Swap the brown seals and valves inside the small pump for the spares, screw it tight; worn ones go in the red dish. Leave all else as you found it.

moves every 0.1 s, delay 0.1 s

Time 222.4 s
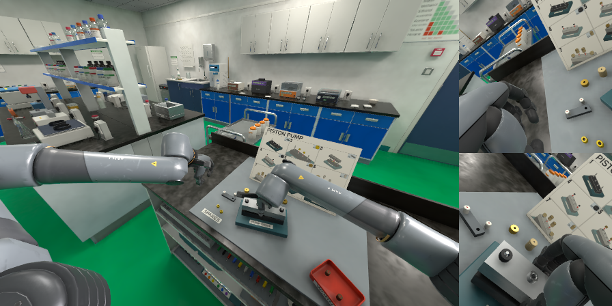C531 R533624353500600500528500596035t517521623i526572625m506572625r485572621e595570272 L478598363500600500468501405011t517473608i526435609m506456575r487459567e392532291

R500505500
R500507499
R500508499r500492498
R500510499
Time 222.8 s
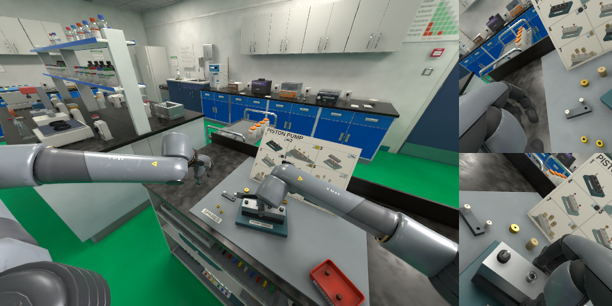C531 R533625353501600500528500596035t517520623i526572625m506572625r485572621e595570272 L478598363500600500468501405011t517473608i526435609m506456575r487459567e392532292

R500511499
Rt506543483i498476492m500487496r500494499
R500508499t502516497i499492498m500495499r500498500
R500505499t500499500i500501500m500500501r500501500
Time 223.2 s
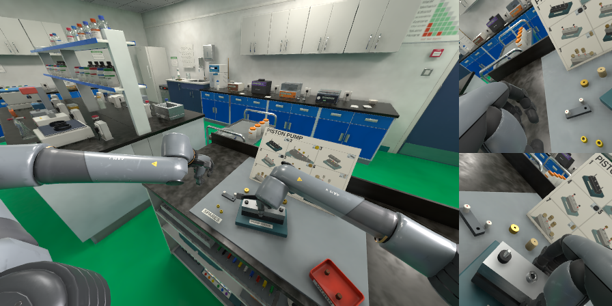C531 R533625353501600501528499596035t517520623i526572625m506572624r485572621e595570272 L478598363500600501468501405011t517473608i526435609m506456575r487459567e392532292

R500503499t500499500i500501500m500501500r500501500
R500501499t500499500i500502500m500502500r500502500
R500500498t500499500i500502500m500502500r500502500
Rt500495499i500505500m500506500r500505500
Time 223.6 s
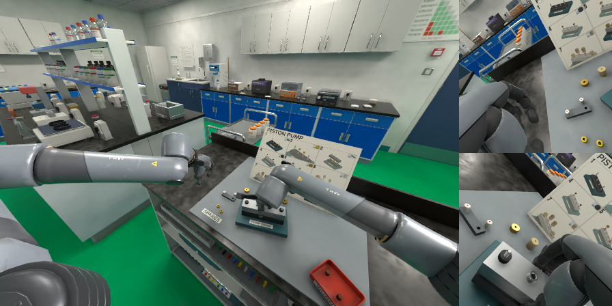C531 R532625353501600500528500596040t516517624i526574625m506574624r485574621e595570272 L478598363500600500468500405011t517473608i526435609m506456575r487459567e392531291

Rt500492500i501510500m500510500r499509500
Rt500495500i501508500m500508500
R501500500t500499500i500503500m500503500r500503500
R505499499i500498500m500498500r500499500
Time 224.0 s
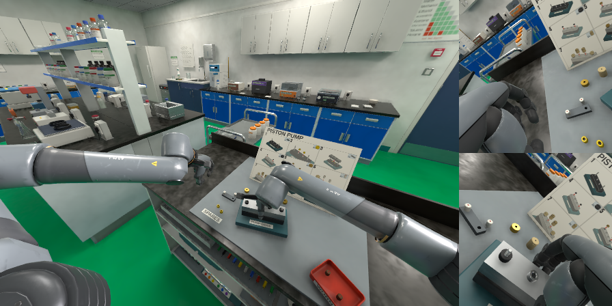C531 R532625352500600500528500596056t516511624i527583625m506583624r484582621e595570272 L478598363500600500468501405011t517473608i526435609m506456575r487459567e392531291

R508499498t500502500
R505499498
hold
R500500500
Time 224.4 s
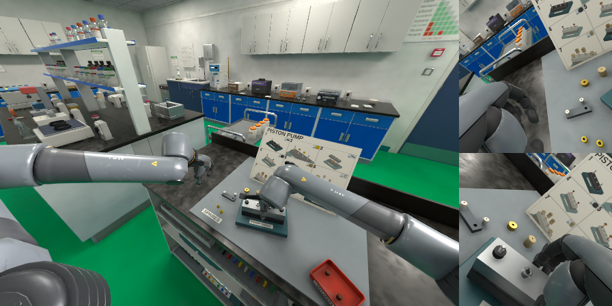C531 R535625352500600500528500596052t516512623i527581625m506581624r484581621e596570271 L478598363500600500468501405011t517473608i526435609m506456575r487459567e392532292

Rt500503500i500497500m500497500r500497500
Rt500505500i500495500m500495500r500495500
Ri500495500m500495500r500495500
Rt500504500i500495500m500495500r500495500
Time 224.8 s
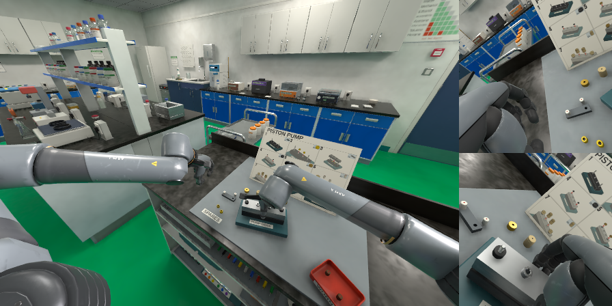C531 R535625352500600500528500596047t517515623i526579625m506579625r485579621e596570271 L478598363500600500468501405011t517473608i526435609m506456575r487459567e392532291

Rt500504500i500495500m500495500r500495500
Ri500495500m500495500r500495500
Rt501509499i500495499m500498499r500499500
Rt503531492i499484496m500492498r500496499
Rt506548479i498474491m500487495r501493498
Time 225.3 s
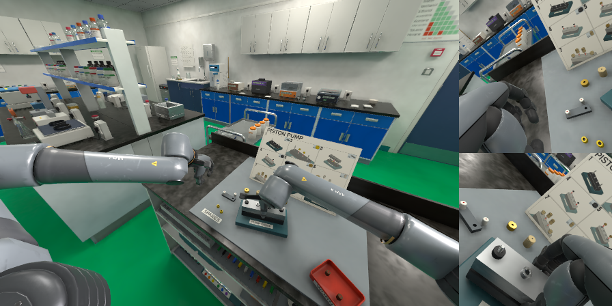C531 R535625352500600500528500596039t517518624i526573625m506573625r485573621e596570270 L478598363500600500468500405011t517473608i526435609m506456575r487459567e392531291

Rt507552474i498470489m500484494r501491498
Rt507552473i497467488m500481494
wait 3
R500498500
R500496500
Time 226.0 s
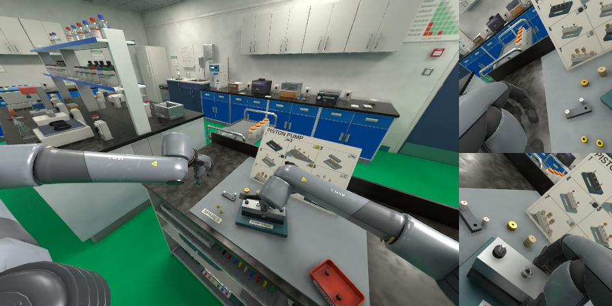C531 R535625352500600500528500596035t516521623i526573625m506573625r485573621e596570271 L478598363500600500468501405011t517473608i526435609m506456575r487459567e392532291

R500494500
R500492500
R500491500
R500490500
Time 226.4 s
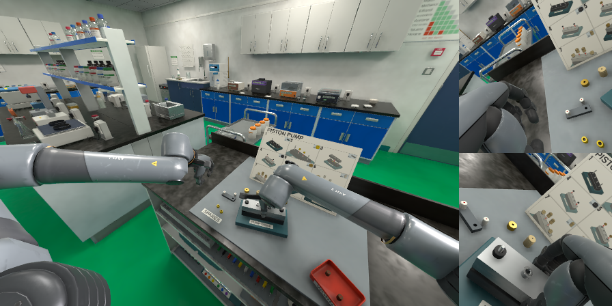C531 R535625351500600499528501596035t516521623i526573625m506573625r485573621e596569270 L478598362500600500468500405011t517473608i526435609m506456575r487459567e392531291

hold
hold
hold
hold
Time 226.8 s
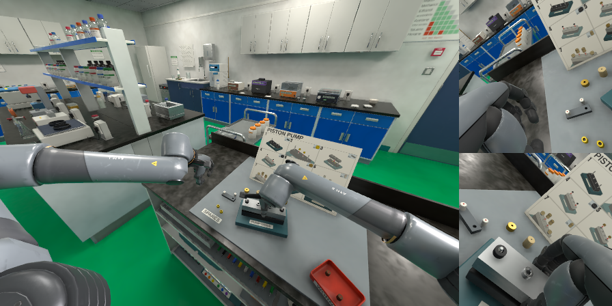C531 R535624351500600499528501596035t516521624i526572625m506573625r485573621e597569270 L478598363500600500468500405011t517473608i526435609m506456575r487459567e392531291

R499493499500500497500
R499492500499500494500
R499491500498500493500
R499492500498500493500t509553473m500482493
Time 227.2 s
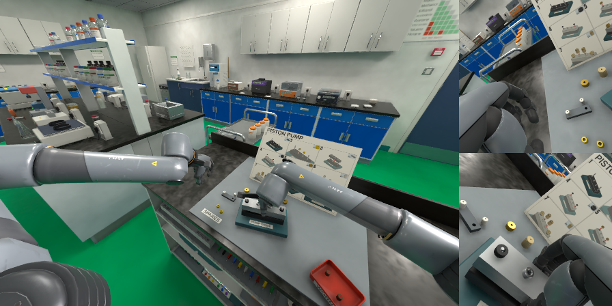C531 R534623352505600498528500596035t516521624i526572625m506573625r485573621e595568271 L478598363500600500468500405011t517473608i526435609m506456575r487459567e392531291

R499492499
R500493499
R500494499
R500496499
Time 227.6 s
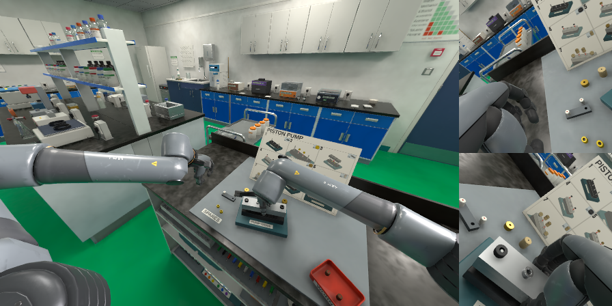C531 R534621352510599497528500596035t516521624i526572625m506573625r485573621e593566274 L478598363500600500468501405011t517473608i526435609m506456575r487459567e392531291

R500496500
R500495500
R499495499
R500495499
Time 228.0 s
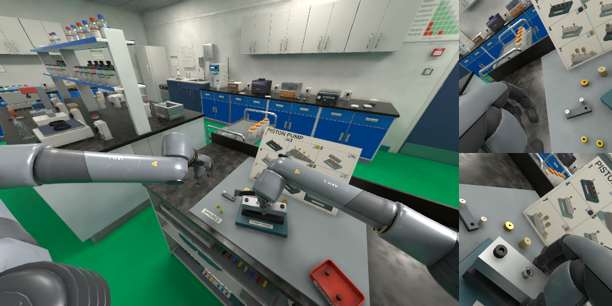C531 R535621352510599497528500596035t516521624i526572625m506573625r485573621e593566274 L478598363500600500468500405011t517473608i526435609m506456575r487459567e392531291

hold
hold
hold
R500498499501500503500
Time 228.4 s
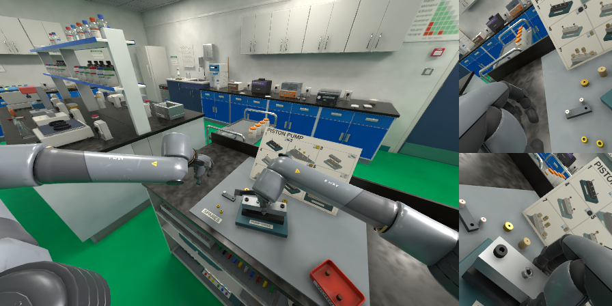C531 R535620352510599497528500596035t517521624i526572625m506573625r485572621e593565274 L478598363500600500468500405011t517473608i526435609m506456575r487459567e392531291

R501499499502500505500e506508494
R500498499501500504500
hold
R499495500
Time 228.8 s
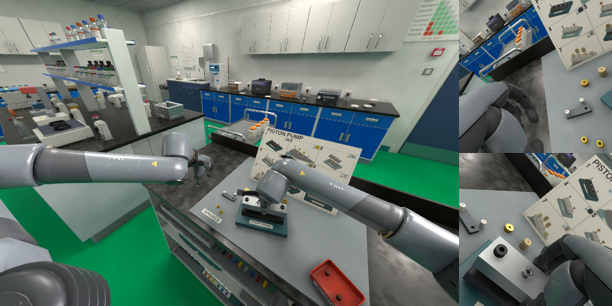C531 R534620352505600498527500596035t517521624i526572625m506573625r485572621e595568272 L478598363500600500468500405011t517473608i526435609m506456575r487459567e392531291

R500493500
R500492500
R500492499
R500492499
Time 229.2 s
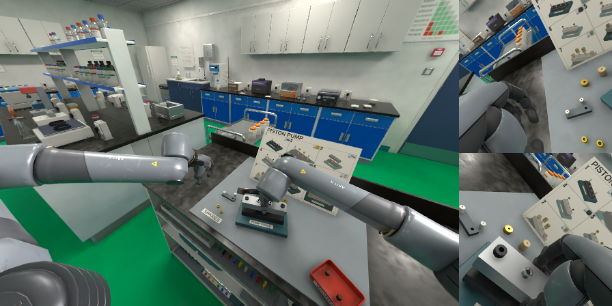C531 R535619352505600498527500596035t517521624i526572625m506573625r485572621e595567272 L478598363500600500468500405011t517473608i526435609m506456575r487459567e392531291

R499491500
R499493500
hold
hold
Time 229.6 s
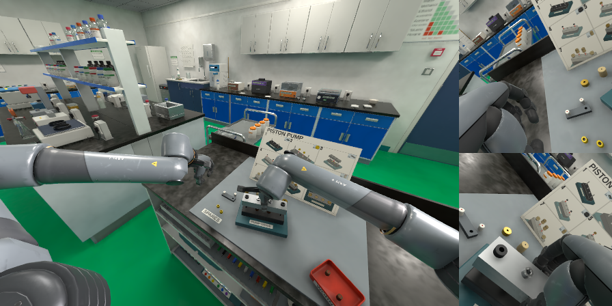C531 R534617352505600498527500596035t517521624i526572625m506573625r485572621e595566272 L478598363500600500468500405011t517473608i526435609m506456575r487459567e392531291

R500495500
R500493499500501501500
R500491499
R500490500
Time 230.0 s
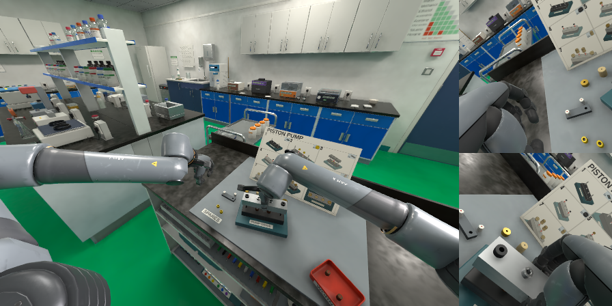C531 R534616352504600498528501596035t517521624i526572625m506573625r485572621e595566272 L478598363500600500468500405011t517473608i526435609m506456575r487459567e392531291

R500491500
R500491500
R500492499
R500493499
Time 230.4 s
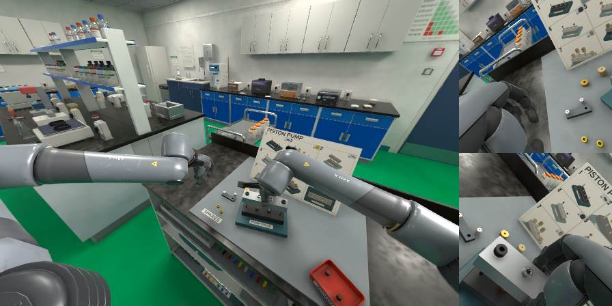C531 R535613352504600498528501596035t517521624i526572625m506573625r485572621e596564272 L478598363500600500468500405011t517473608i526435609m506456575r487459567e392531291

R499495499
hold
hold
hold
R500491499
